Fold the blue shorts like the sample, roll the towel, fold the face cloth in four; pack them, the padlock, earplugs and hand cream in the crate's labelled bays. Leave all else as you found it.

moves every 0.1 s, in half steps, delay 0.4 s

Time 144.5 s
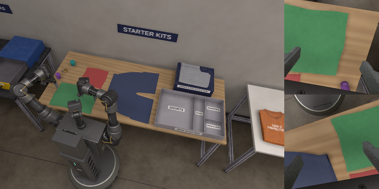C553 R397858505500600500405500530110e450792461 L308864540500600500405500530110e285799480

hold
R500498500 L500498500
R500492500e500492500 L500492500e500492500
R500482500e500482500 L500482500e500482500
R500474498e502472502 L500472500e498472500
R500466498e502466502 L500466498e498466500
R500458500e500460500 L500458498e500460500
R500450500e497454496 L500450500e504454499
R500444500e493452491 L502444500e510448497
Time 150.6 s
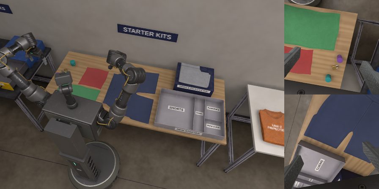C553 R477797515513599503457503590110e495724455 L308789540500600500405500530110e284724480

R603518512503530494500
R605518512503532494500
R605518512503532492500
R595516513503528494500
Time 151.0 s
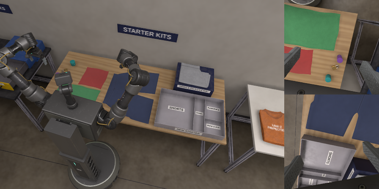C553 R498801517516599502477502597110e501726454 L308789540500600500405500530110e285724480

R563510508503518496500
hold
hold
hold
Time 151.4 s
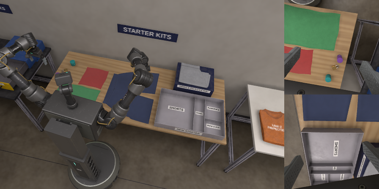C553 R522805520520598499501501600110e507732458 L308789540500600500405500530110e285724480

hold
hold
hold
R502500502
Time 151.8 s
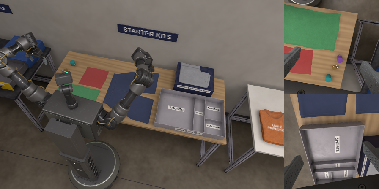C553 R525806520520598499504500600110e508733459 L308789540500600500405500530110e285724480

hold
hold
hold
hold
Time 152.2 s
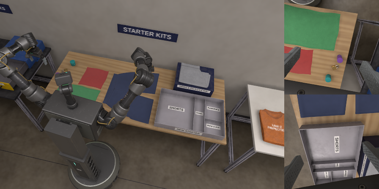C553 R525806520520598499504500600110e508733459 L308789540500600500405500530110e285724480

hold
R530502530513498496500
R559502560525496491500
R575502575532496490500
R577502577532496490500e540534501
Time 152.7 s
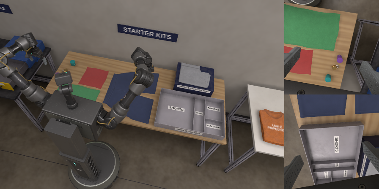C553 R525806521520598499504500600110e508733459 L308789540500600500405500530110e285724480

R577500577534496490500e548544504
R577500577534494488500e552552505
R577498577534494488500e550556505
R571498572532496490500e544552506
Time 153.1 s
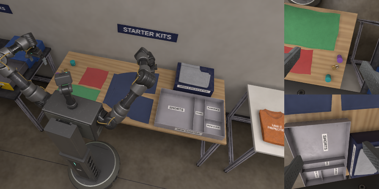C553 R536806532525596515502484599110e514738460 L308789540500600500405500530110e285724480

R546498547521498493500e528534504
hold
hold
hold
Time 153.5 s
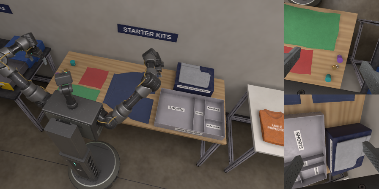C553 R549806546530589534497465594110e521746461 L308789540500600500405500530110e285724480

hold
R502500500
hold
B500500495
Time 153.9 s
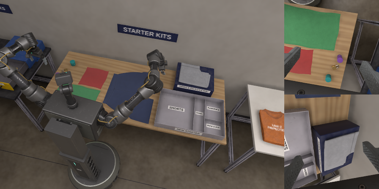C553 R555806552532585542495457590110e524750462 L308789540500600500405500530110e285724480

B501500487
B502500477
R502500498 B503500468
R504502499 L506500503 B504500458
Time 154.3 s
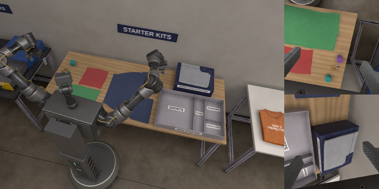C553 R555806552532585542495457590110e524750461 L308789540500600500405500530110e285724480

R504502497 B505500450
B506500442
R502500498 B506500436
L500498498 B507500429
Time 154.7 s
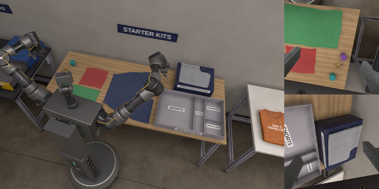C553 R562806543535585540500457590110e526750455 L314789545500600500406500535110e288724486

R501500496 B507500423
B508499419
B508499416
R502500498 L502500500 B509499415
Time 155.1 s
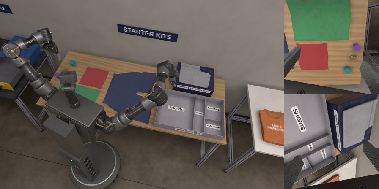C553 R582806511541585533517457589110e531750428 L338789559500600500414500552110e304724509

B508499413
L500500500 B508499414
B508499414
B508499417
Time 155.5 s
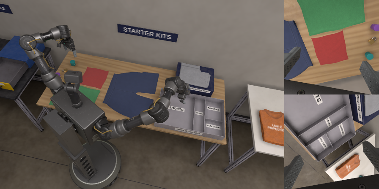C553 R597806467548585523537457583110e528751397 L372789570500600500429500570110e327724530

B508499421
B507499426
B507500432
R498498502 B506500438
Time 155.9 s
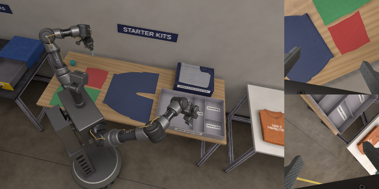C553 R602806418552585511556457571110e518751367 L409789573500600500448500585110e356724545

R498498502 L496498499 B505500445
B504500451
R500500502 B504500461
L498500502 B503500470
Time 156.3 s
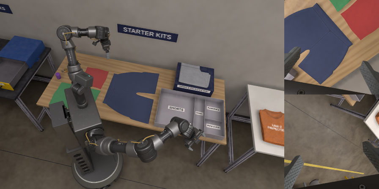C553 R598806381553585501568457559110e508751349 L437789569500600500465500594110e376724550

R501498504 L497502504 B502500480
R499498504 B501500489
R499498506 L496500503 B504500497
B513500500
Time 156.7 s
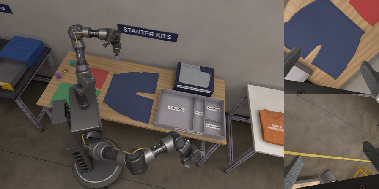C553 R590806351553585493576457549110e495751334 L459789562500600500479500598110e396724553

R502500502 B527500501
B541500500
B552500500
B560500500
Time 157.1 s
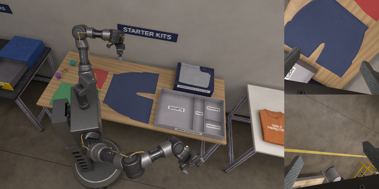C553 R588806347553585491577457546110e494751332 L463789561500600500482500598110e399724553

B565500501
B566500501
B565500500
B560500500
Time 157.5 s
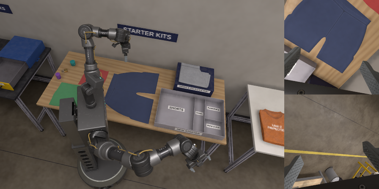C553 R606806350553585491577457546110e515751336 L480789564500600500482500598110e420724557

B552500500
B542500500
B529500500
B515500500
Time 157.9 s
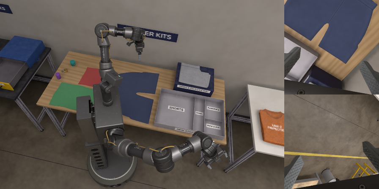C553 R632806355552585491577457546110e541750341 L507789569500600500482500598110e446724562

B504500502
B500500508
B500500517
B502500525
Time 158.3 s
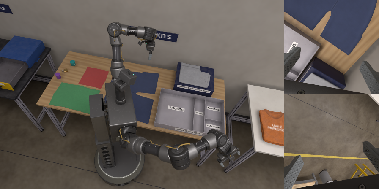C553 R648807358552585491578457546110e553750343 L522790572499600500482500598110e457724564

R507504505 B503500533
R505502505 B503500540
L498500502 B503500548
R496496501 B504500555
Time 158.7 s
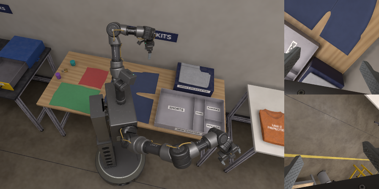C553 R650806363553585493576457549110e558750347 L518789573500600500479500598110e454724564

B505500561
R499500504 B505500567
L502502502 B505500572
B506501577
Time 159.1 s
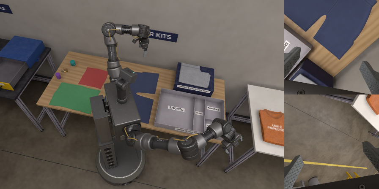C553 R661806388553585499570457557110e572751361 L504789580500600500468500595110e440724562

B506501580
L496500499 B506501583
R498498502 L496500499 B506501585
B507501588
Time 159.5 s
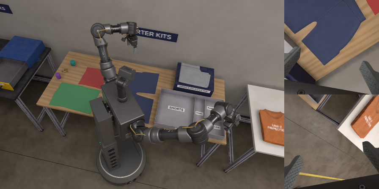C553 R671806429552585509557457570110e589750387 L480789587500600500450500587110e419724557

B507501589
B507501588
B507501588
B507501587
